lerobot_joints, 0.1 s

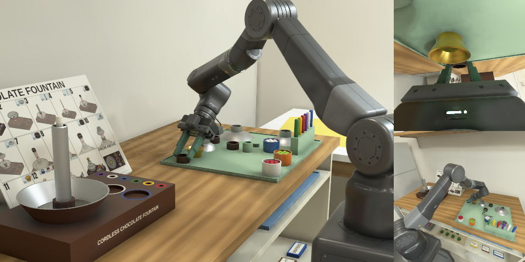R joints 27 62 52 43 85 61, 641 -186 872, 12 70 -70, -99 17 0, 39. Torso joints 441. Base. Camera -85 1093 1296, 46 -86 -23, -88 -47 0
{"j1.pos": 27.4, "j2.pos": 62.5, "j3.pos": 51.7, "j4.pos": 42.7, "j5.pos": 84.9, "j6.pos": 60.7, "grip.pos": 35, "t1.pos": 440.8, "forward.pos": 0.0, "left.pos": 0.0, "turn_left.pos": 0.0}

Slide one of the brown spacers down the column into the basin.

{"j1.pos": 27.4, "j2.pos": 61.6, "j3.pos": 51.9, "j4.pos": 42.6, "j5.pos": 85.3, "j6.pos": 61.0, "grip.pos": 30, "t1.pos": 440.8, "forward.pos": 0.0, "left.pos": 0.1, "turn_left.pos": 0.0}
